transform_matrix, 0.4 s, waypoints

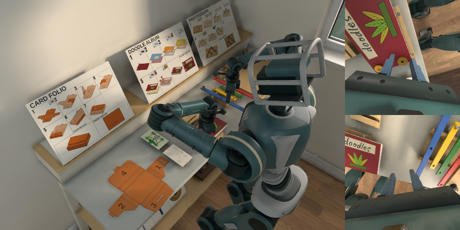R 368 -240 136, 1 0 -100, 51 -86 0, 38. L 322 6 69, -1 0 -100, -82 58 1, 42. Base. Camera -209 847 1156, 48 -54 -69, -74 -67 1
right matrix: 0.862 0.507 0.006 0.368 0.507 -0.862 0.002 -0.240 0.006 0.002 -1.000 0.136; gripper: 0.038
left matrix: -0.575 -0.818 -0.006 0.322 -0.818 0.575 0.003 0.006 0.001 0.006 -1.000 0.069; gripper: 0.042
base: 0.000 0.000 0.000

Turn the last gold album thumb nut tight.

right matrix: 0.862 0.507 0.006 0.368 0.507 -0.862 0.002 -0.240 0.006 0.001 -1.000 0.136
left matrix: 0.282 -0.959 -0.007 0.322 -0.959 -0.282 -0.002 0.006 0.000 0.007 -1.000 0.070
